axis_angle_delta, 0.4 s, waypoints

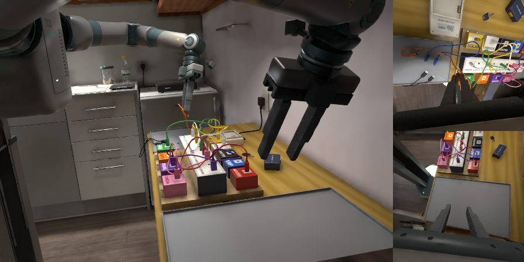R 561 -374 211, -18 39 -90, 98 4 -18, 46. L 489 306 169, -25 -30 -92, 29 -93 22, 11. Base. Camera 334 -862 400, 16 95 -26, 98 -18 -6

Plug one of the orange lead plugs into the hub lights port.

right position: 0.0 0.0 0.0
left position: 0.8 -10.6 0.5; rotation: -0.08 0.97 0.23 29.1; gripper: 0.1
base: 0.0 0.0 0.0
